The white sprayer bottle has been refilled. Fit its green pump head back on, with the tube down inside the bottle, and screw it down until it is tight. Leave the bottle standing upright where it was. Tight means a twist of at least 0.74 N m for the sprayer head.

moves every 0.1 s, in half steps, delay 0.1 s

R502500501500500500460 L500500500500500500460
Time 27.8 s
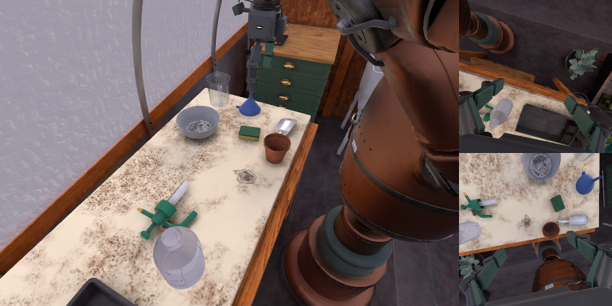C547 R521587407500600500538500592138e582537468 L535578236500600500461500408138e543516325

R503494519498496504460 L485508520500508500460
R507484546499488508460 L459522552498522499460
R510474574497480512461 L436532586496536498460
R513470592496474514500 L423536606496542498461e503518601
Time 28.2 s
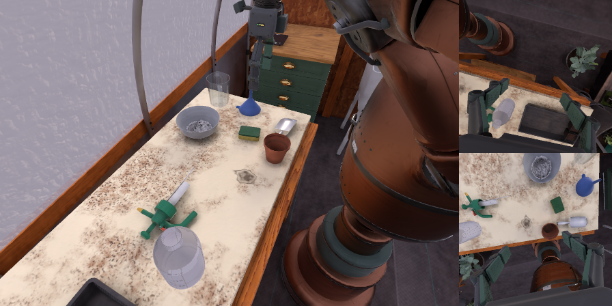C547 R521585412496600500534501594114e585537473 L530581241500600499453500412113e542518331

R516470598496474516500 L420536614496544498500e509518603
R516470598496474516500 L418536613496546498500e513518599
R517466594496474516500 L417538610496546498500e514522595
R516468596496474514500 L417540610496546498500
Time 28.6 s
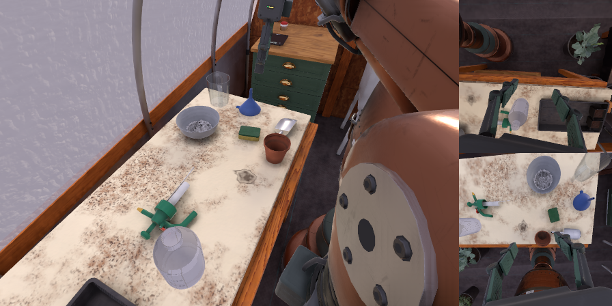C547 R524580427488599496519506598092e595537486 L517587260501600496433498426083e544521347

R517468598496474514500 L416540612497544501500
R517468600496474514500 L414542612497544501500
R516466598496474514500 L416542608497546501500
R514466595498474514500e566512554 L418542609498546499500e514530564
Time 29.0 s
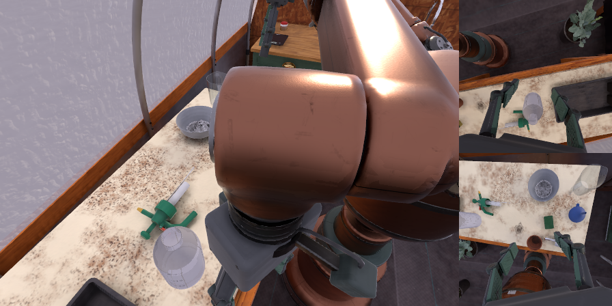C547 R527575443481598491504510599092e605540497 L504594277501600494417497445083e545526360

R512472574499480513500 L419542611498546499500e518528562
R508484549499488508500 L421542616498544499500e517528557
L420542614497544501500e514532554
R500498504 L419542611497546501500e510534548
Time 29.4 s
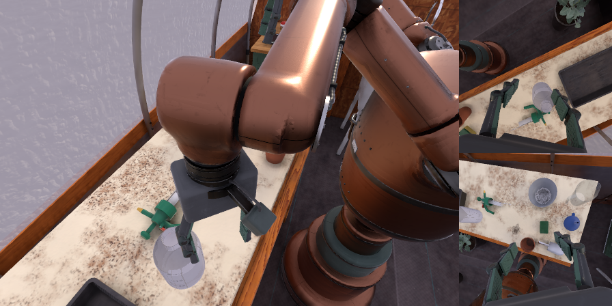C547 R528572453476596488495511599092e612541502 L491600296500600492406497467083e548532370

L416544608498546499500e507536540
L415542610498546499500e503536534
L416544612498544499500e498538530
L419544611497544501500e497538527
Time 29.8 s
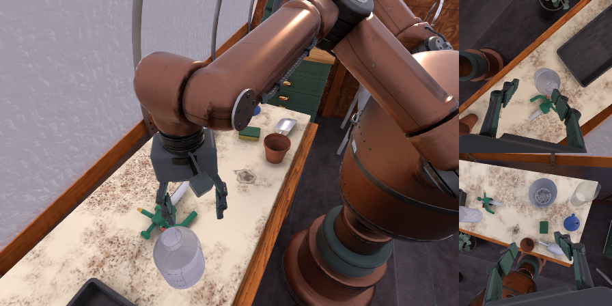C547 R528572453476597489495510599092e612541502 L478607313499600490400498492083e549538376

L420550608497542501500e493540523
L423558602497540501500
L424564598498536499500
L428572594498534499500
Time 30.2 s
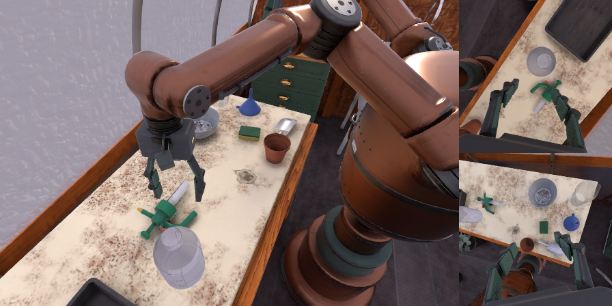C547 R528572453476597489495510599092e612541502 L466616330497599489401499515083e547545379

L432580591500530500500
L438588587499528502500
L442596577499524502500
L445604568499522502500e472562499
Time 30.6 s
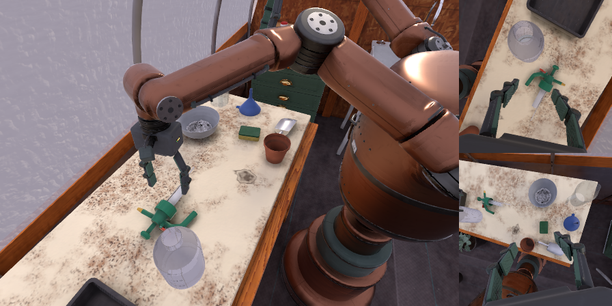C547 R528572453476597489495510599092e612541502 L455629345496599488405500530083e543555380

L449610559499520502500e471566497
L453614554499520502500e471584501
L461614542499520502500e475590503
L469616528499520502500
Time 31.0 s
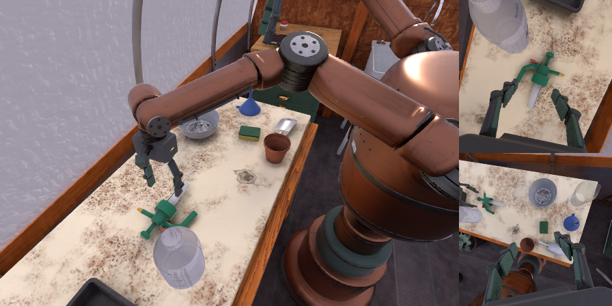C547 R528572453476596489495510599092e612541502 L448647354495599488409500541083e538567380

L479596513500518500500
L488560502
hold
hold
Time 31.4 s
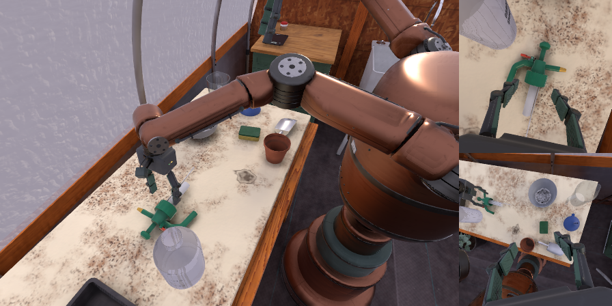C547 R528572453476597489495510599092e612542502 L445659356494599488412501548083e535575379

hold
hold
L500526496
L501552492
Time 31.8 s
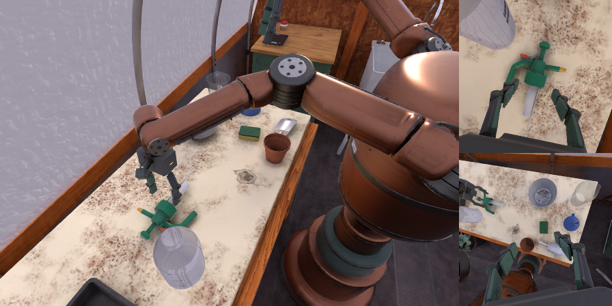C547 R528572453476597489495510599092e612542502 L445659356494599488412500548083e535575379

L500574489e494550498
L498578488e496562498
L496570490
L498564490
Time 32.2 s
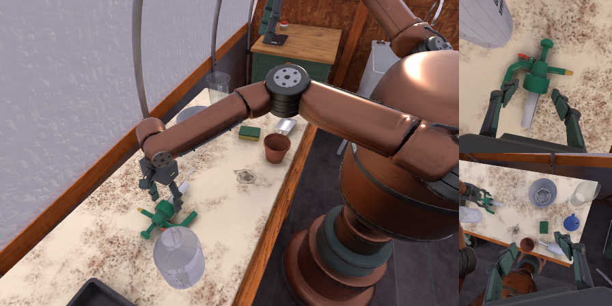C547 R528572453476597489495510599092e612541502 L445671354494599488412501548083e534584379

L499552493
L500540496
L499524497
L500510500
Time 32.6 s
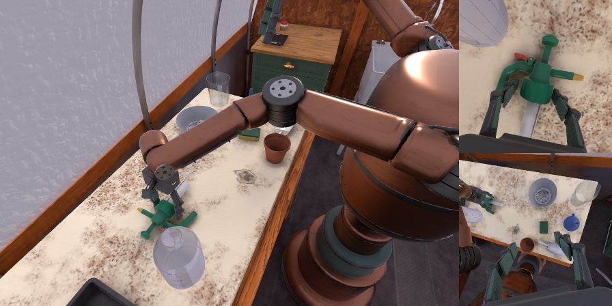C547 R528572453476597489495510599092e612541502 L444678353494599488412501548083e533589377

hold
hold
L500500500499500502460
L500500500499500502460
L500498500500500500460
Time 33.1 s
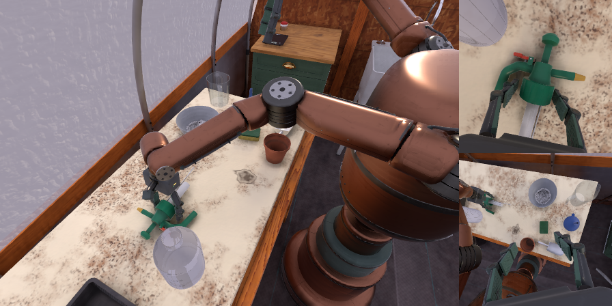C547 R528572453476597489495510599092e612541502 L444679353494599488412500548080e533589378

L501498498500500500460
L501498498500498500460
L501500498500500500490
L500500500500500500490
